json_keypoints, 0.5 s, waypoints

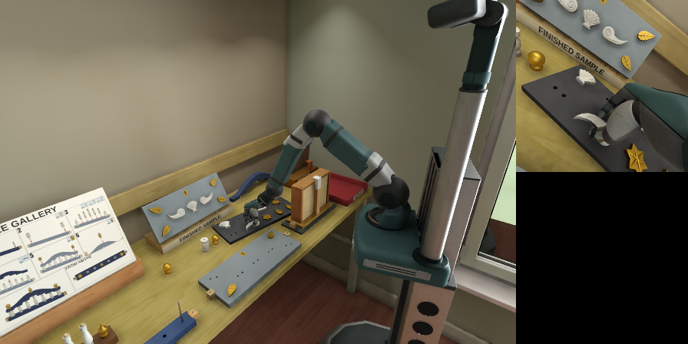R 626 -84 30, 5 14 -99, 93 -38 0, 12, tips 15 26 125, 15 64 125, 6 44 74. Base. Camera 117 977 833, 36 -83 -42, -92 -38 -4
{"arm": {"points": [619.0, -101.0, 148.4, 610.6, -78.0, 29.8, 640.5, -90.2, 29.7], "thumb": [15.0, 26.5, 124.6], "index": [15.1, 63.8, 125.4], "middle": [6.1, 43.7, 74.3]}, "base": [0.0, 0.0, 0.000]}

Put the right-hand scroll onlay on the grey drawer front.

{"arm": {"points": [619.2, -101.0, 145.1, 616.7, -80.5, 26.5, 635.2, -88.0, 26.5], "thumb": [15.2, 36.0, 124.2], "index": [15.3, 62.1, 124.7], "middle": [6.0, 43.0, 73.9]}}
